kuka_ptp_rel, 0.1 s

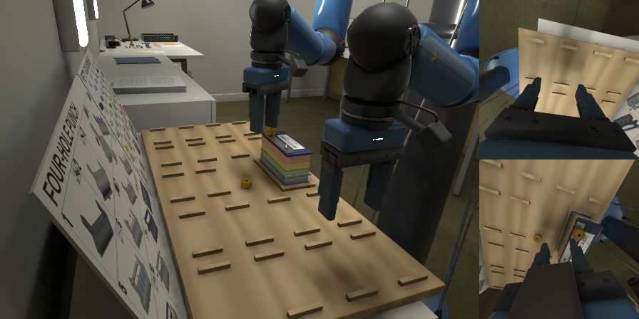R joints -35 2 110 0 -112 97, 370 -9 139, -1 0 -100, -88 -47 1, 41. L joints 16 -7 116 0 -109 -106, 369 301 120, 0 0 -100, 100 0 0, 68. Torso joints 710. Base. Camera 667 635 372, -32 -85 -41, -94 34 3

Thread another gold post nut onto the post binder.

R: PTP_REL {A1 -0.33, A2 2.11, A3 -2.66, A4 -0.07, A5 0.69, A6 -12.08}
